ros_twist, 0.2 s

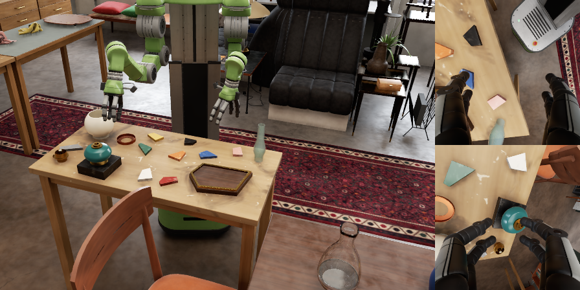R 544 -326 976, 38 -11 -92, 92 -3 38, 47, tips 18 -33 146, 18 30 146, -18 30 146, -18 -30 146. L 379 135 900, 4 -16 -99, -76 64 -13, 126, tips 18 74 147, 18 -74 147, -18 -74 147, -18 74 147. Base. Camera 1994 36 1713, -86 4 -51, 3 100 2

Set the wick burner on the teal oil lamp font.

right_twist: {linear: {x: 0.040, y: -0.143, z: 0.008}, angular: {x: -0.20, y: 0.17, z: 0.59}}
right_gripper: {position: 0.049}
right_thumb: {thumb_x: 0.000, thumb_y: 0.002, thumb_z: -0.005}
right_index: {index_x: 0.000, index_y: 0.000, index_z: 0.000}
right_middle: {middle_x: 0.000, middle_y: 0.000, middle_z: 0.000}
right_ring: {ring_x: 0.000, ring_y: 0.000, ring_z: 0.000}
left_twist: {linear: {x: 0.000, y: 0.000, z: 0.000}, angular: {x: 0.00, y: 0.00, z: 0.00}}
left_gripper: {position: 0.126}
left_thumb: {thumb_x: 0.000, thumb_y: 0.000, thumb_z: 0.000}
left_index: {index_x: 0.000, index_y: 0.000, index_z: 0.000}
left_middle: {middle_x: 0.000, middle_y: 0.000, middle_z: 0.000}
left_ring: {ring_x: 0.000, ring_y: 0.000, ring_z: 0.000}
cmd_vel: {linear: {x: 0.000, y: 0.000}, angular: {z: 0.00}}
